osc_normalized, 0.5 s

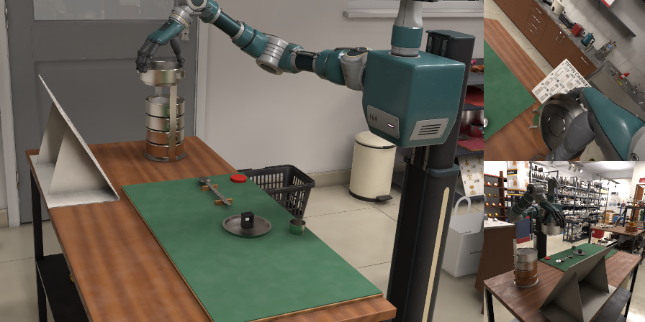R 539 -476 327, 4 1 -100, 96 29 4, 96, tips 15 -18 120, 21 115 119, 4 115 121, -13 112 119, -28 104 103. Base. Camera 1129 1317 737, -41 -85 -34, -91 41 5

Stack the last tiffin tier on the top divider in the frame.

[-0.188, -0.460, 0.038, -0.010, 0.009, -0.564, -1.00, 0.000, 0.000, 0.000, 0.000, 0.000, 0.000, 0.000, 0.000, 0.000, 0.000, 0.000, 0.000, 0.000, 0.000, 0.000, 0.000, 0.000, 0.000]
